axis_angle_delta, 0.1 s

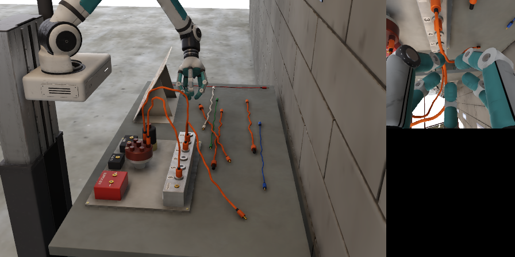R 482 194 249, 10 -62 -78, 57 -61 56, 33, tips 0 -25 146, 21 -7 145, 14 20 146, -14 20 145, -21 -7 145. Base. Camera 643 -1346 832, -9 90 -42, 99 10 0

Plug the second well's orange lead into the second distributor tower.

position: 0.7 -1.5 2.6; rotation: 0.21 0.52 0.83 9.4; gripper: 3.6; thumb: 0.0 -0.1 0.0; index: 0.3 -0.1 0.2; middle: 0.2 0.1 0.1; ring: -0.1 0.1 0.1; little: -0.4 -0.1 0.1
base: 0.0 0.0 0.0
